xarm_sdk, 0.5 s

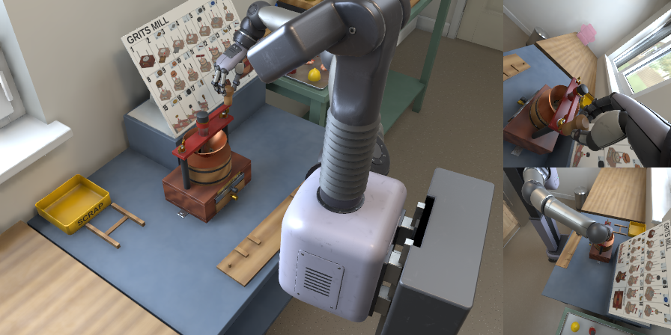R 477 -447 1045, 6 9 -99, 42 90 11, 22, tips 13 21 104, 19 56 106, 4 55 105, -8 37 47. Base. Camera -55 506 1795, 32 -65 -69, -90 -44 -1
arm.set_servo_cartesian([477.5, -446.6, 1045.4, 173.6, 1.0, 154.9])
arm.set_gripper_position(231)
arm.move_thumb(13.4, 21.2, 104.4)
arm.move_index(19.1, 56.3, 105.6)
arm.move_middle(4.1, 55.3, 105.1)
arm.move_ring(-8.4, 36.6, 47.2)
base.move(0.0, 0.0, 0.0)

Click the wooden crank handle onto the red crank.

arm.set_servo_cartesian([477.1, -446.1, 1045.3, 173.4, 0.9, 155.0])
arm.set_gripper_position(285)
arm.move_thumb(13.5, 18.0, 104.7)
arm.move_index(19.2, 59.7, 105.7)
arm.move_middle(3.9, 58.4, 105.2)
arm.move_ring(-8.4, 36.2, 47.4)
